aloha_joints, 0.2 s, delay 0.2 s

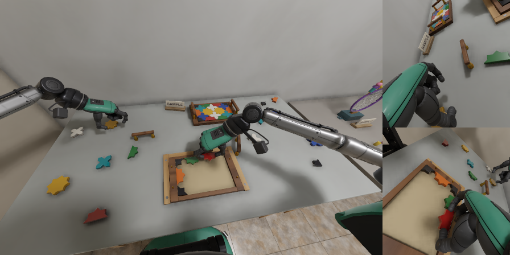R joints 52 64 -57 122 94 -63 -44, 375 -127 31, 0 0 -100, -1 100 0, 25, tips 16 20 107, 16 74 108, 6 45 62, -10 42 56, -22 42 51. L joints 82 56 -79 79 111 -61 -55, 570 241 52, 0 0 -100, -36 93 0, 38, tips 15 -11 113, 15 -83 114, 6 -43 74, -10 -40 66, -22 -39 60. Torso joints 226. Base. Head -9 39. Camera 147 -13 456, 67 -12 -73, -16 -99 2
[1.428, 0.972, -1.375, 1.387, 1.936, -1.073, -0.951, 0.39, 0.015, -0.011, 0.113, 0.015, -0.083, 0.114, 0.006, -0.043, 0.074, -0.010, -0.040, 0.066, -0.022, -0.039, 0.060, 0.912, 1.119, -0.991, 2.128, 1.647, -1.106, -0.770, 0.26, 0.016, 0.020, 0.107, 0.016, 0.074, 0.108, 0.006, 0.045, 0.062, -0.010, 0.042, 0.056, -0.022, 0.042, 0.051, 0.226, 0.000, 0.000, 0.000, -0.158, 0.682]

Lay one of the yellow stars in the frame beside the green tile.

[1.408, 0.922, -1.388, 1.213, 1.815, -0.903, -0.703, 0.39, 0.014, -0.010, 0.113, 0.015, -0.083, 0.114, 0.006, -0.043, 0.073, -0.010, -0.040, 0.066, -0.021, -0.039, 0.060, 0.910, 1.120, -0.991, 2.130, 1.645, -1.103, -0.772, 0.10, 0.017, 0.030, 0.104, 0.017, 0.065, 0.105, 0.006, 0.045, 0.063, -0.010, 0.041, 0.057, -0.021, 0.042, 0.051, 0.226, 0.000, 0.000, 0.000, -0.158, 0.682]
